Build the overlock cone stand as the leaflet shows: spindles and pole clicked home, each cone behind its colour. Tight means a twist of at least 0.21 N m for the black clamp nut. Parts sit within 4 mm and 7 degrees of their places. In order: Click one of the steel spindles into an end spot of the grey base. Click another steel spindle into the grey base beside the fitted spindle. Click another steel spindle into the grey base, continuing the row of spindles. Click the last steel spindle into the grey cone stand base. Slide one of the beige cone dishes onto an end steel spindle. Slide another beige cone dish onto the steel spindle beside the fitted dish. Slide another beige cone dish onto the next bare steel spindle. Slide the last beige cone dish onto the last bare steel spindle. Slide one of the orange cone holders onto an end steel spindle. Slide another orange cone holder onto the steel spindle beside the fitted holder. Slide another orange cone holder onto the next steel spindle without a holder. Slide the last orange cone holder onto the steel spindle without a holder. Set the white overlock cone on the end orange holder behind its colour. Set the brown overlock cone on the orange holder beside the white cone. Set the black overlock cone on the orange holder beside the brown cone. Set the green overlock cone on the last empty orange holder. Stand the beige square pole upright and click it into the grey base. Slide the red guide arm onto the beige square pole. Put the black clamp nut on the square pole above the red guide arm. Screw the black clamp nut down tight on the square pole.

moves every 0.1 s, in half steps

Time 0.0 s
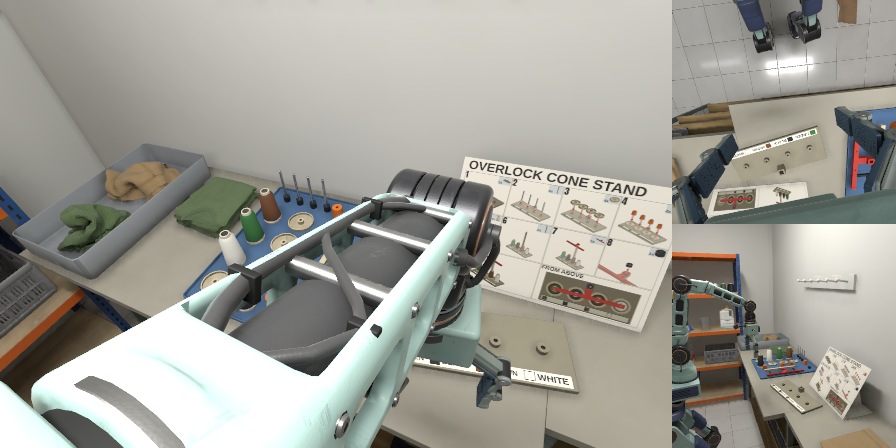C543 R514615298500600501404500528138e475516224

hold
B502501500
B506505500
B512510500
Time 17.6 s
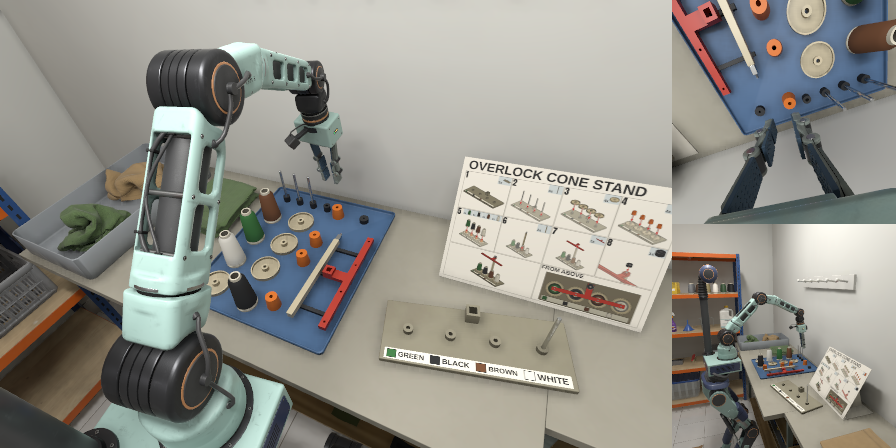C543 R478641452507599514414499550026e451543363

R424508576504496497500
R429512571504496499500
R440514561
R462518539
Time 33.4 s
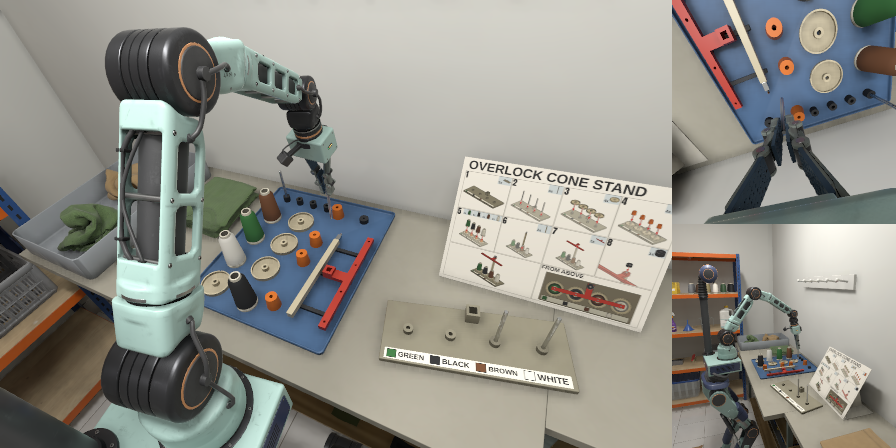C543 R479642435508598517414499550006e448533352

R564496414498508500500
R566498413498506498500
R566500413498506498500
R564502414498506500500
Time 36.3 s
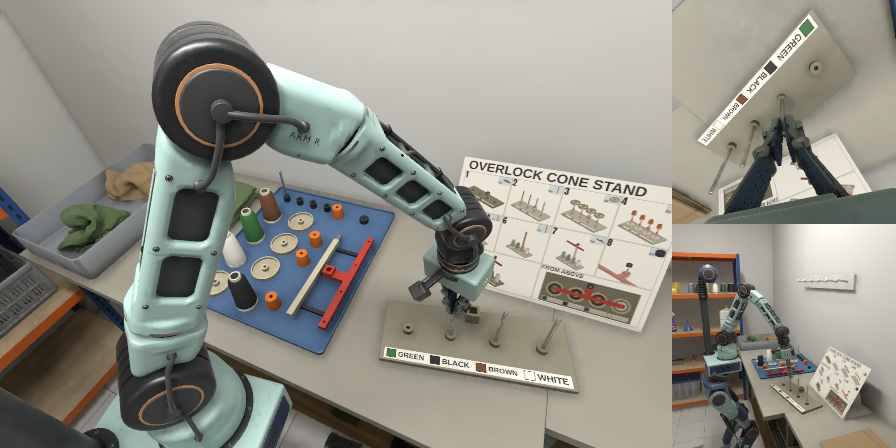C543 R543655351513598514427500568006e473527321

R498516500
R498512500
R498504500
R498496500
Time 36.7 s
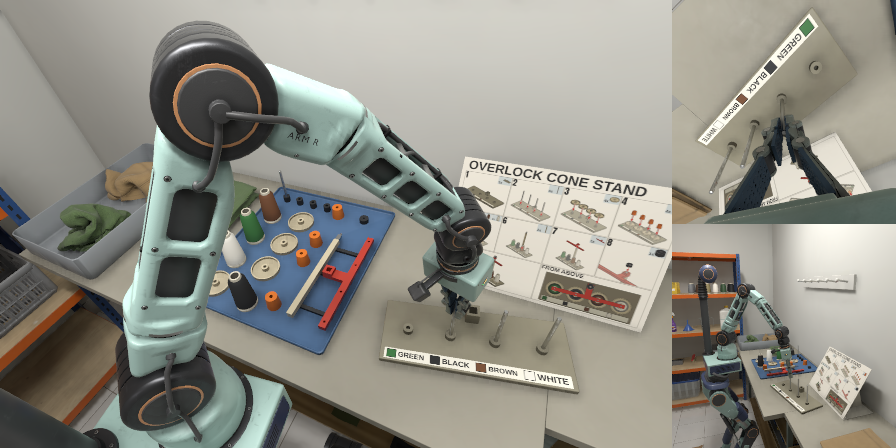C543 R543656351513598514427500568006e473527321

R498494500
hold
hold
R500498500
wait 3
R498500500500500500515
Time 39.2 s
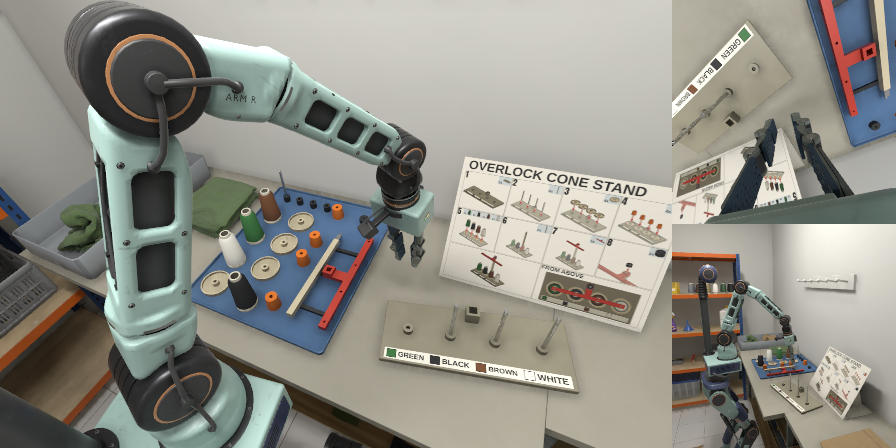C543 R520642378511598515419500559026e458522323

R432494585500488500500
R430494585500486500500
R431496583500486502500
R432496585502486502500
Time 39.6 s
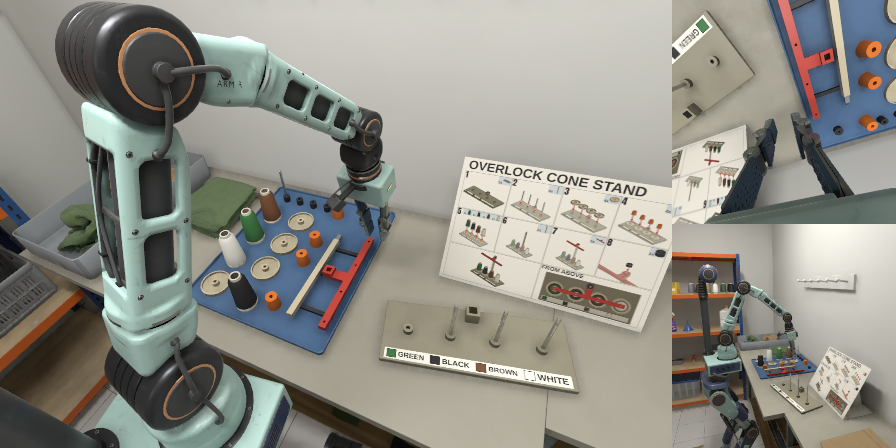C543 R505641397509598515414500551026e454523329

R432498585502486500500
R432498585500486500500
R432498585500488502500
R432498585502488502500
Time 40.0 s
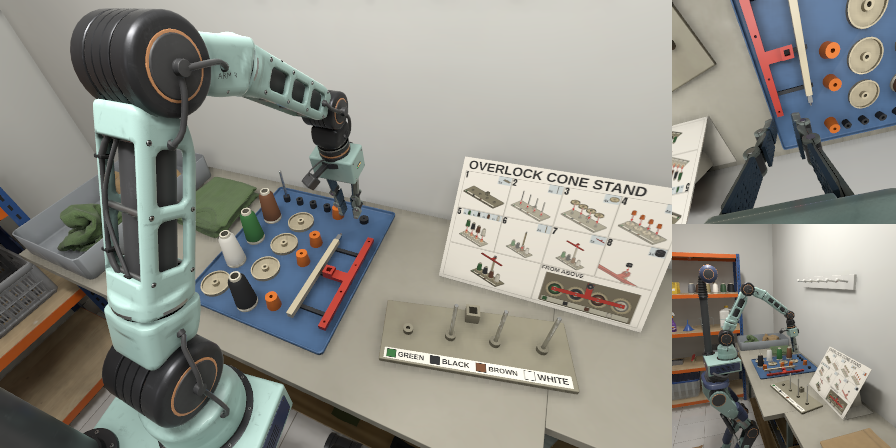C543 R490641416507598516409500542026e452526338

R431500583502486500500
R432500585500486500500
R432500587500486500500
R432500585502486500500
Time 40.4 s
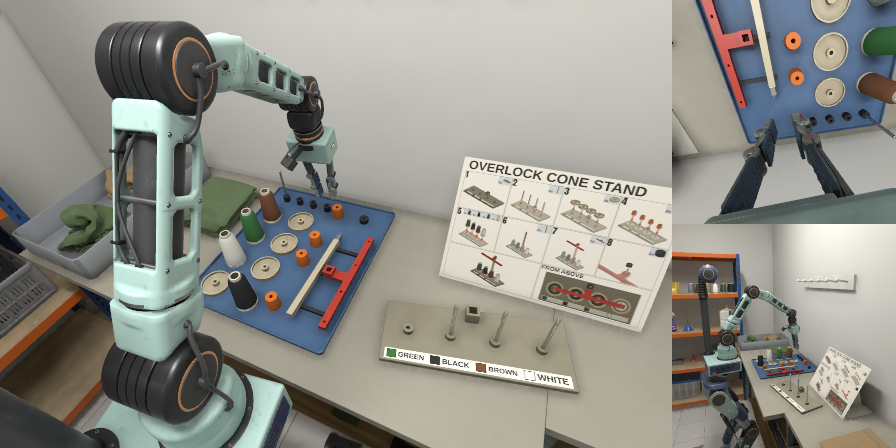C543 R475640435506599516405500532026e450531348

R431500583502488502500
R431502583502488502500
R432504585502486500500
R432504585502486500500
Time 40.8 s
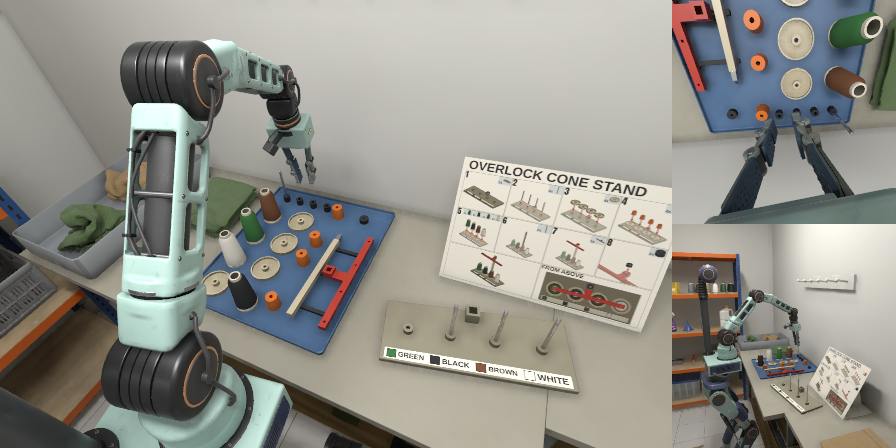C543 R460641453504598517403500522026e446539360

R432504585502488500500
R434506585502488500500
R433510583500488500500
R438512576502490502500
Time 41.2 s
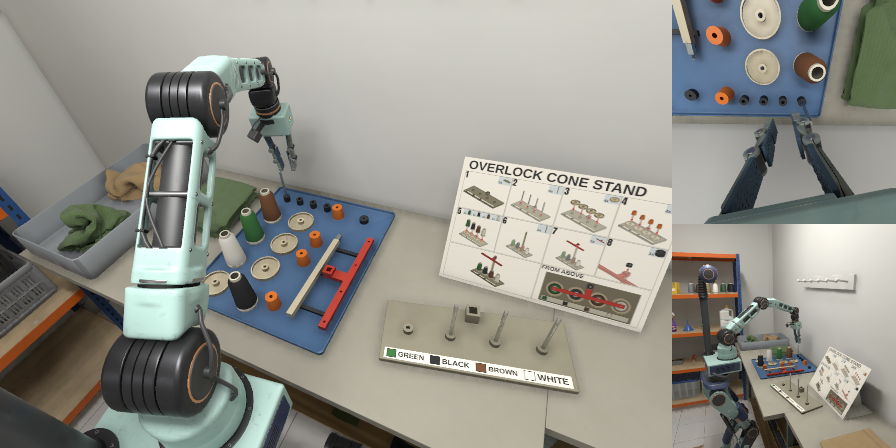C543 R445642471502599517401500513026e441554374

R448514564
R468516540502498500500
R485516521
R497508507
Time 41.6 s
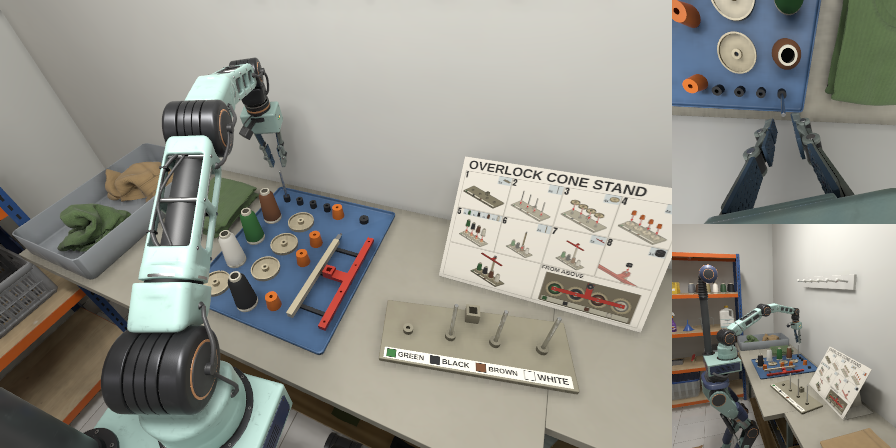C543 R437646481502599517401500511026e437566382

hold
hold
hold
R500512502
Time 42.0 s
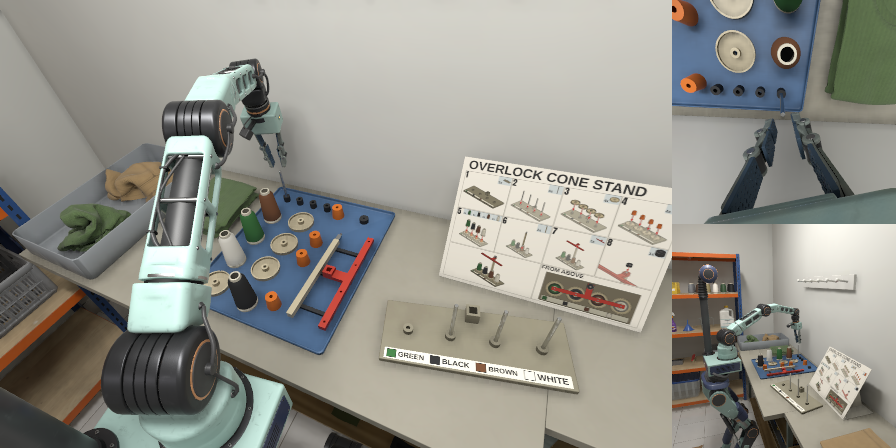C543 R437646481501598518401500511026e437566381

R500524502
R502542500
R502550498
R500544500
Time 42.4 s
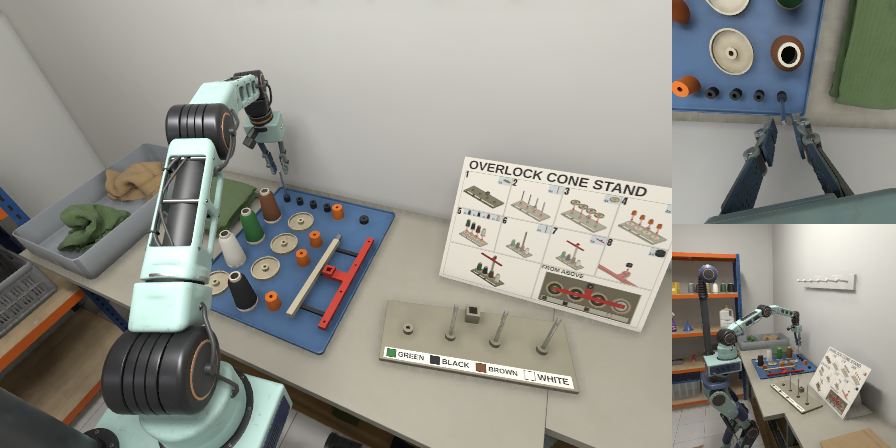C543 R438654481501598518401500511026e437568383

R500530500
R500514500
hold
hold
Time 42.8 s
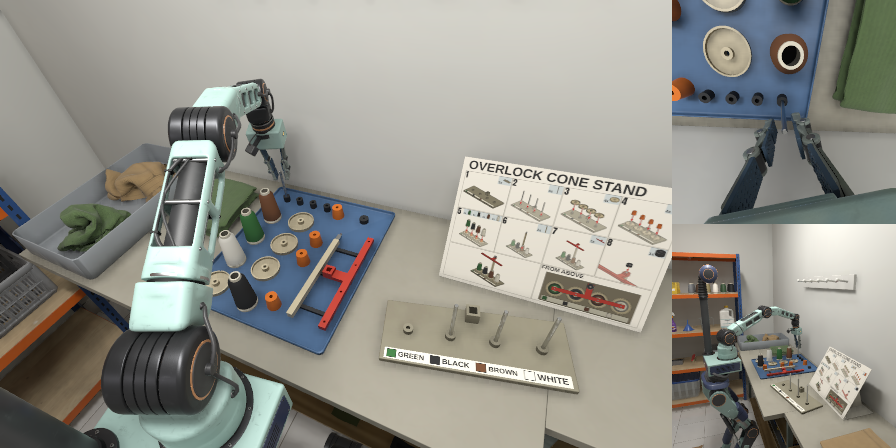C543 R438658481501598518401500511026e437569383

R500500500500500500474
hold
hold
hold
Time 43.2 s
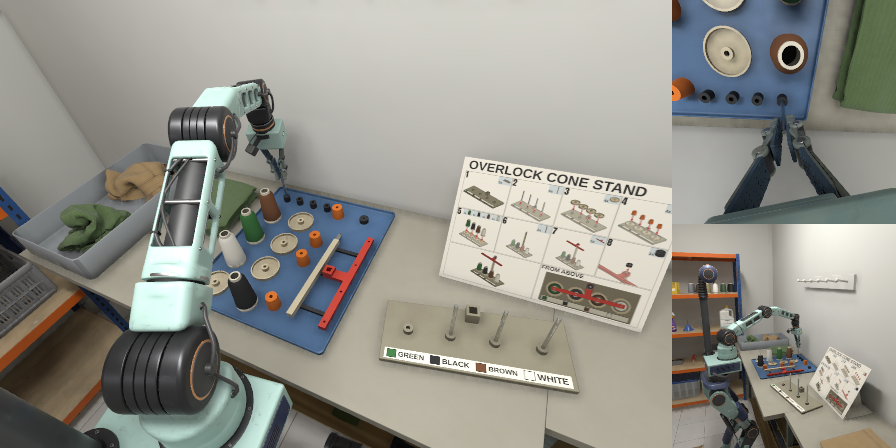C543 R438658481501598518401500511007e437569383

hold
hold
hold
hold
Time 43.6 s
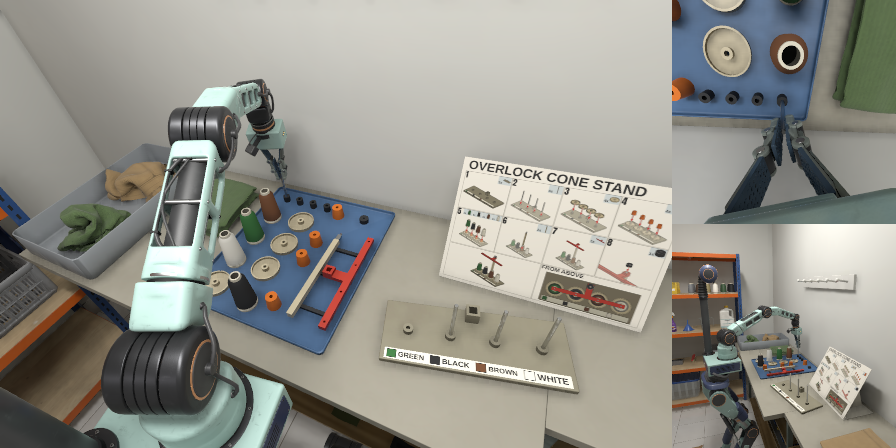C543 R438658481501598518401500511006e437569383

R500484500
R500466498
R506452489
R516448477500502500500
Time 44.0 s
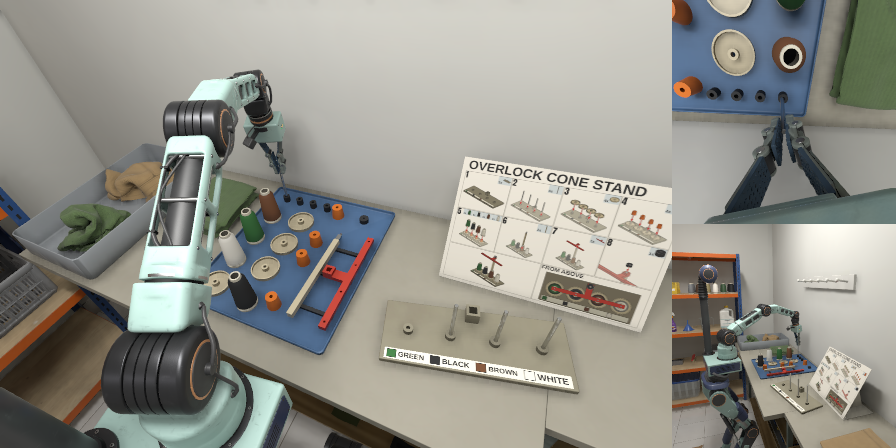C543 R438650480502598518401500511006e438566381

R536454449500504500500
R552466424498508500500
R561476408498512500500
R563484406498514500500
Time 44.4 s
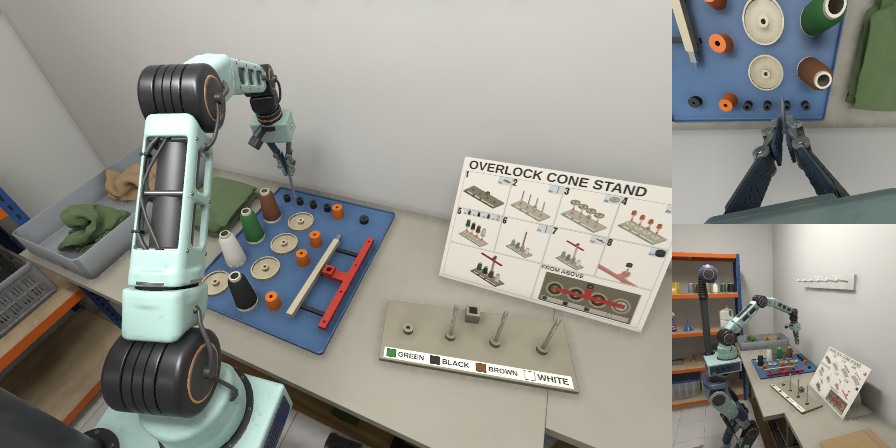C543 R450643463503598518402499518006e442548369

R561490406498512500500
R561492406498512500500
R563494406498514500500
R565496405498514500500
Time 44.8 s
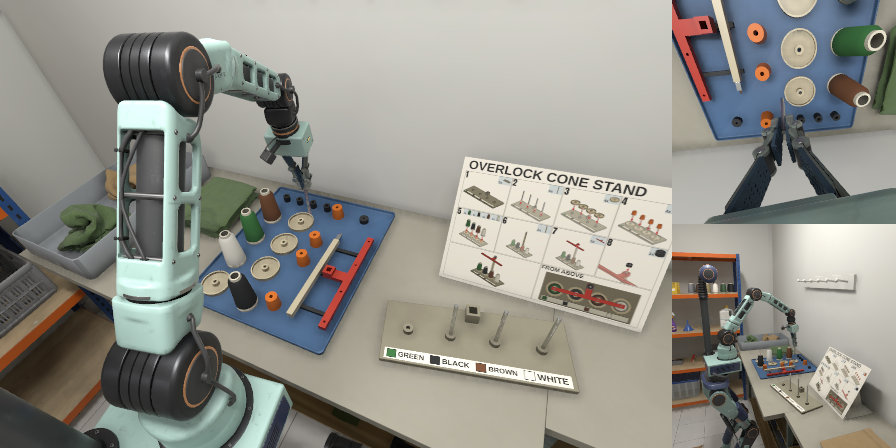C543 R463642442504598518404499528006e446534354

R563498408498514500500
R561500408498514500500
R561500406498514498500
R563500406498514498500
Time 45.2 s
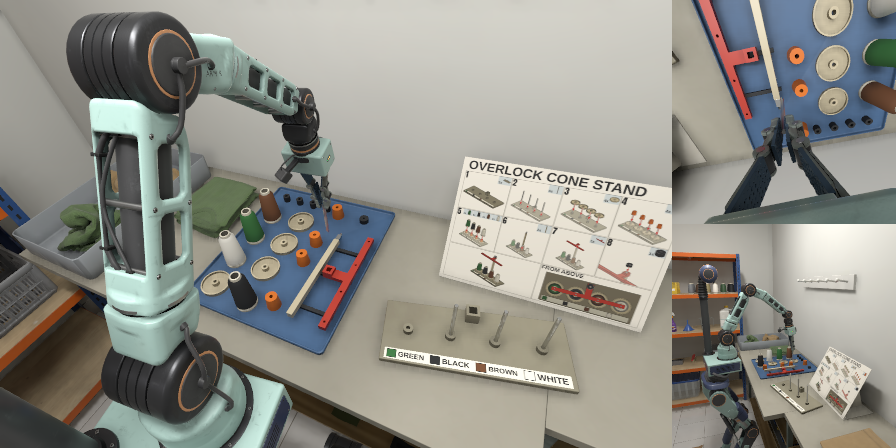C543 R477642422507598518407499537006e448527341

R563502408498514500500
R563502408498514500500
R563504406498514500500
R561504406498512500500
